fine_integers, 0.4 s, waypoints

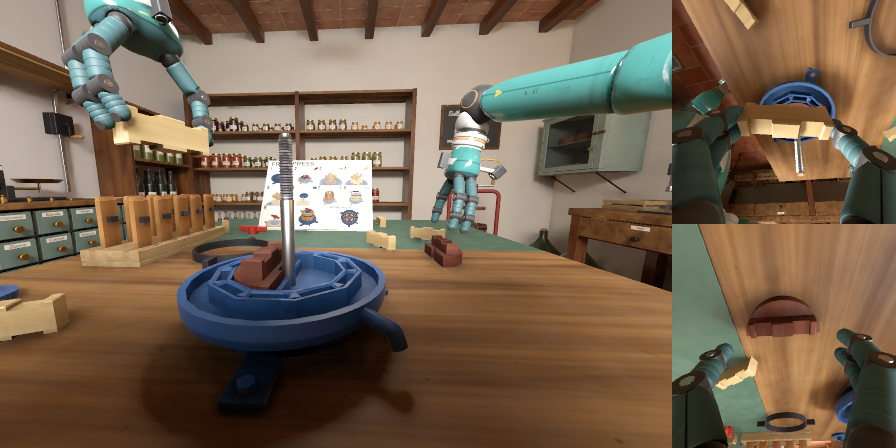R 636 -371 86, 6 21 -98, -95 30 0, 115, tips 0 -67 145, 12 65 147, -12 66 147. L 521 98 225, -14 -19 -97, 85 -53 -1, 90, tips 0 56 146, 12 -52 146, -12 -52 146. Base. Head -14 8. Camera 189 -22 151, 96 -24 -14, -24 -97 0
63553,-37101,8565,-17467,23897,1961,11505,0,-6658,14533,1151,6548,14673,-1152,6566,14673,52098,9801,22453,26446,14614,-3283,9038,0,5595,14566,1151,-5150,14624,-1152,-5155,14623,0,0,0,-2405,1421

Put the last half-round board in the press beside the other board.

63589,-37121,8471,-17439,23902,1891,11525,0,-6649,14538,1152,6536,14663,-1151,6592,14663,52645,12286,20417,28054,11924,-3404,7462,0,3728,14569,1152,-3636,14674,-1151,-3641,14673,-3,6,1,-2405,1421
